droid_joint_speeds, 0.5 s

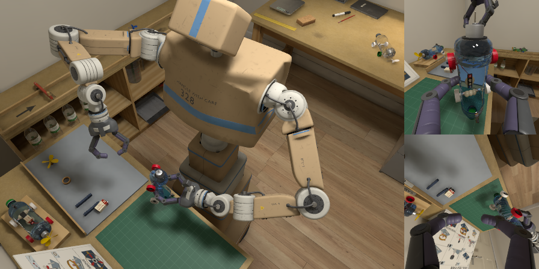R joints 111 43 -94 120 -69 7 35, 400 -171 201, 24 33 -91, -73 69 6, 32, tips 0 -25 130, 0 24 131. L joints 49 43 -79 108 -13 11 144, 370 6 125, 17 -96 -21, -98 -18 4, 45, tips 0 33 146, 0 -28 146. Torso joints 538. Base. Camera 710 410 1087, -50 -34 -79, -56 83 0

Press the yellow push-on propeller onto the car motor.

[-0.06, 0.34, -0.22, -0.35, -0.05, -0.01, -0.41, 0.74, 0.000, 0.000, 0.000, 0.000, 0.000, 0.000, 0.00, 0.00, 0.00, 0.00, 0.00, 0.00, 0.00, 0.76, 0.000, 0.000, 0.000, 0.000, 0.000, 0.000, 0.001, 0.000, 0.000, 0.000]
